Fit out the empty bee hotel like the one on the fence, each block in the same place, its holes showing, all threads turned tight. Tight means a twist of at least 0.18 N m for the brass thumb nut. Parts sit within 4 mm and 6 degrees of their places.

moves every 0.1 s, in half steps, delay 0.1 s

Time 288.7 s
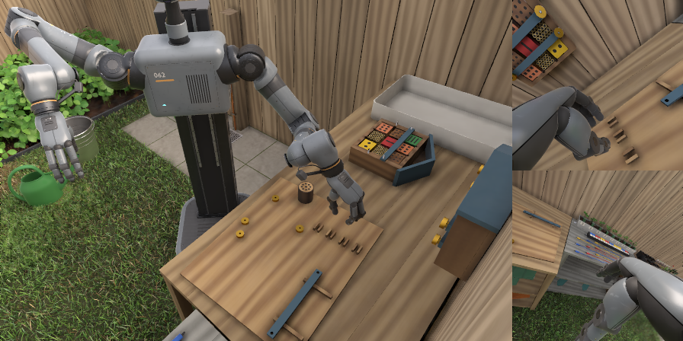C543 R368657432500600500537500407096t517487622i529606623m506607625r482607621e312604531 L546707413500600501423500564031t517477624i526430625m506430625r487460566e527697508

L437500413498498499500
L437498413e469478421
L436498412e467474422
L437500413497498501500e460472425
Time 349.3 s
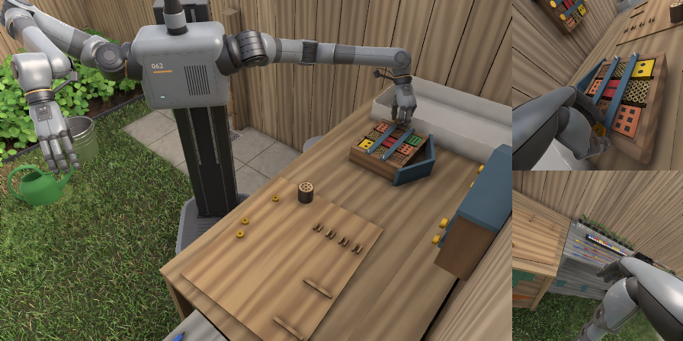C543 R368650432500600500537500407096t517487622i529606623m506607625r482607621e312596531 L623714541499600501462499593032t517478623i526430624m506429625r487459561e531662582

L501500498500392500500t499500500r500500505e426572516
L503502499500392500500r500500504e444568495
L504502497501392498500
L504502497503392499500e479558462
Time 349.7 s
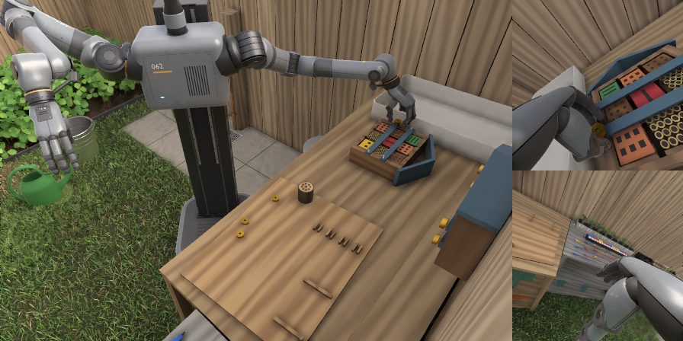C543 R368650432500600500537500407096t517487622i529606623m506607625r482607621e312596531 L623714541499600500407499537033t517478623i526429624m506428625r487460566e518675582

L504502500503392499500
L504502500503392499500
L504500502502394501500
L504500502502392501500
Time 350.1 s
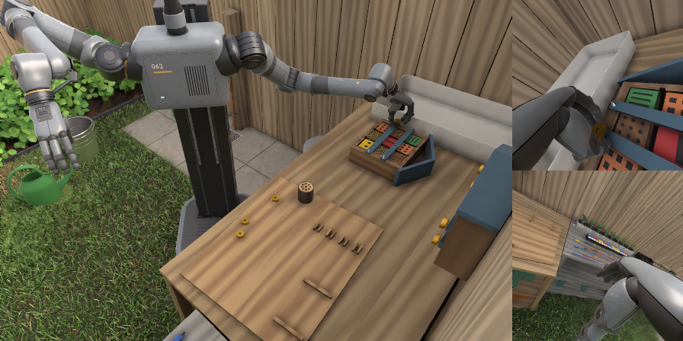C543 R368650431500600500537500407096t517487622i529606623m506607625r482607621e312596531 L623714541500600499408499461033t516478623i526429624m506428625r487460567e521686569

L502500501504392502500
L502500501504394502500e557500408
L501500503504414502500
L499498502504458502500
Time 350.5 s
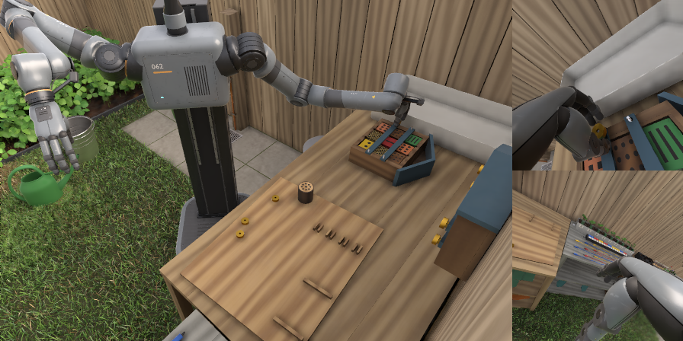C543 R368650431500600500537500407096t517487622i529606623m506607625r482607621e312596531 L624714541501600499453499412033t516478623i526429624m506428625r487460567e529688554

hold
hold
hold
L498500499t500495500i500504500m500506499
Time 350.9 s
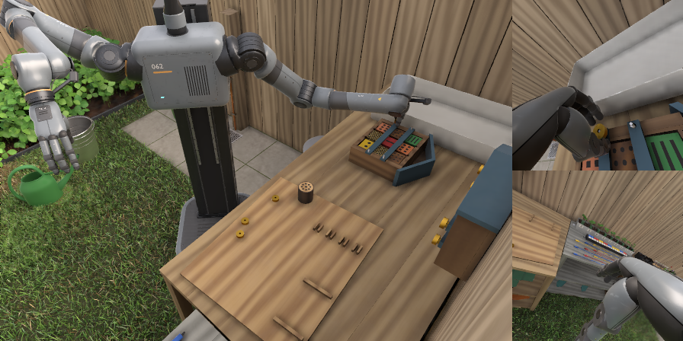C543 R368650432500600500537500407096t517487622i529606623m506607625r482607621e312596531 L623714541500600500463500407033t516478623i526429624m506428625r487460567e532687549

hold
L498500499i500504500m500506500
L498500499500502500500t500496500i500504500m500505500
Li500504500m500505500
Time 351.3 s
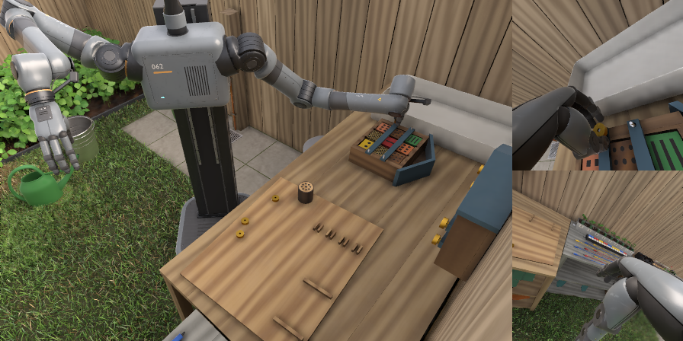C543 R368650431500600500537500407096t517487622i529606623m506607625r482607621e312596531 L623714541500600500462500407022t517473623i525434625m506435625r487460567e532687550

L500500500500502500500t500497500i500505500m500501500
L500500500500510500500t500501500i500505500
L498502499500524500500i500505500
L499502497498558499500t501491498i500503499m500506498r500500499
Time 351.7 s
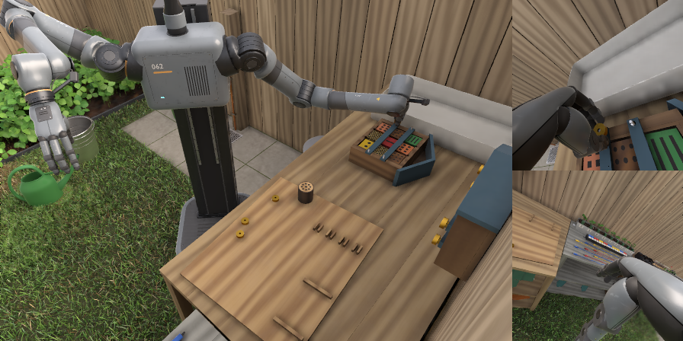C543 R368650431500600500537500407096t517487622i529606623m506607625r482607621e312596531 L623714541500600500454500411020t517473624i525437625m506435625r487460567e530687552

L499502497498590499500t502482495i499507497m500509496r500500497e453498581
L496502498498604499500t502479494i499510496m500511496
L496502498498606499500t502478492i499511496m500511495r500500497
L496502498498608499500t502476492i499512496m500513495r500500497e463470580
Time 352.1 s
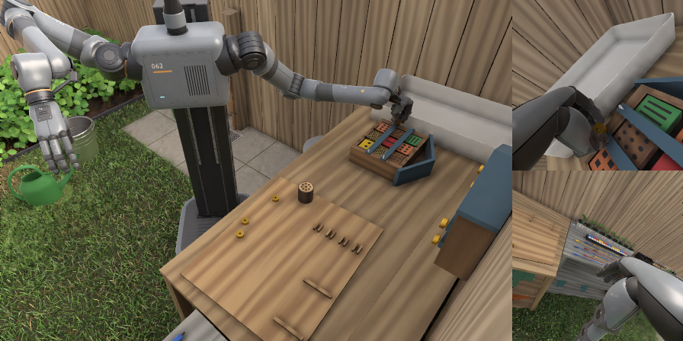C543 R368650432500600500537500407096t517487622i529606623m506607625r482607621e312596531 L623714541500600500407500463016t517470623i525438624m506437624r487460563e520686569

L496502498498608499500r500500497
L496502498498608499500t502477492r500500497
L496502498497606501500r500500497
L498502499497606501500
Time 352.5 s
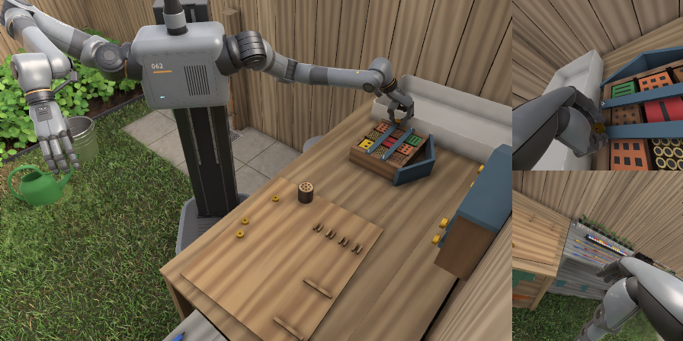C543 R368650432500600500537500407096t517487622i529606623m506607625r482607621e312596531 L623714541500600501409499541016t517469623i525438624m506436625r487460560e519675583

L497504501497608501500
L497502501498606499500r500499499
L500500500498608499500
L500500500497608501500
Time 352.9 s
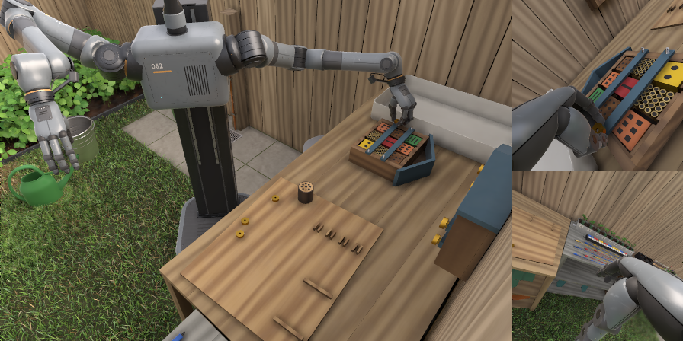C543 R368650432500600500537500407096t517487622i529606623m506607625r482607621e312596531 L623714541500600501465499594016t517470623i525438624m506437625r487459558e531665580

L502500501497604501500m500513494r500499499
L503498499500584500500
L501498498500560500500
L501498498500550500500r500499499
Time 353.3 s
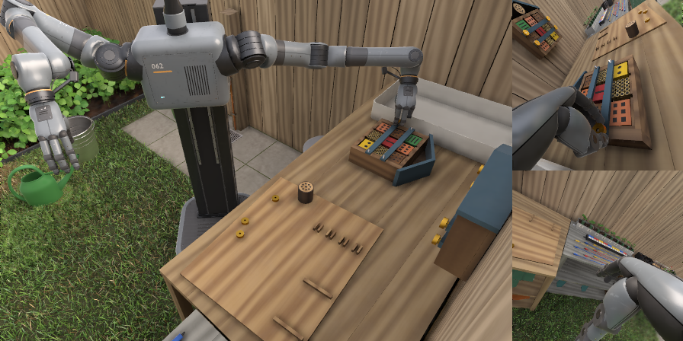C543 R368650431500600500537500407096t517487622i529606623m506607625r482607621e312596531 L623714541500600500526500596016t517470623i525438624m506437624r487458557e546656565

L503498499501548498500
L503496499501534498500
L503496499502516501500
hold
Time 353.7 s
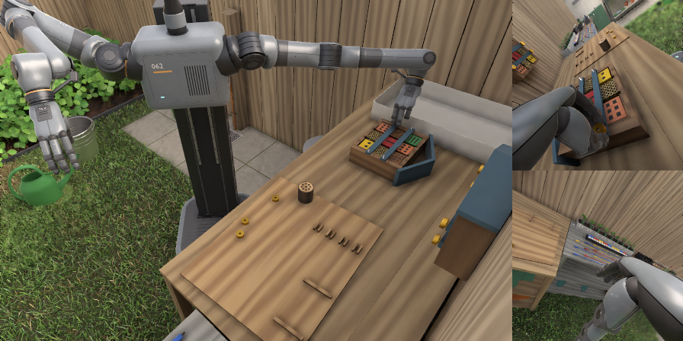C543 R368650431500600500537500407096t517487622i529606623m506607625r482607621e312596531 L622714541500600499549501587016t518470623i525438624m506437624r486457556e553650549

hold
L500500500500500500500
hold
hold
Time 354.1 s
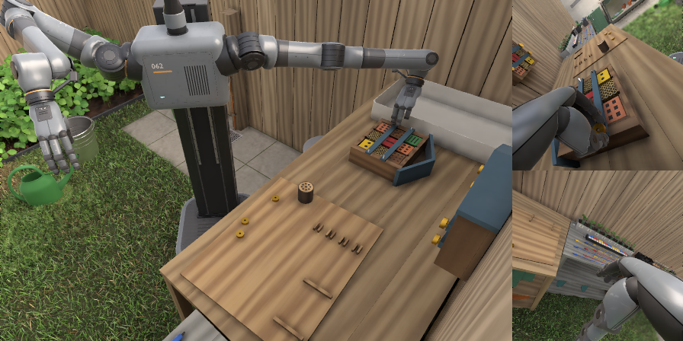C543 R368650432500600500537500407096t517487622i529606623m506607625r482607621e312596531 L622714541500600499550501587016t518470623i525438624m506437624r486457556e554649548

hold
hold
L500500500
Lt500477491
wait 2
